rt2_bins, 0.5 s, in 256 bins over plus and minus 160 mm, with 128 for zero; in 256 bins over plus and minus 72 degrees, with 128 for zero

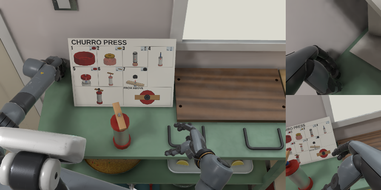R 443 -147 202, 6 76 -65, 100 -9 -1, 88, tips 17 -5 123, 28 99 125, 6 99 125, -13 40 66. L 687 431 23, 8 0 -100, -99 -6 -8, 36, tips 17 -20 123, 26 -73 125, 6 -73 125, -13 -40 67. Base. Camera -59 -193 1223, 52 17 -84, 31 -95 0

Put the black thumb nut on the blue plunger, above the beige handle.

0 128 128 128 128 128 128 21 128 128 128 128 128 128 128 128 128 128 128 128 125 127 126 127 135 128 159 128 128 128 128 128 128 128 128 128 128 128 128 128 128 128
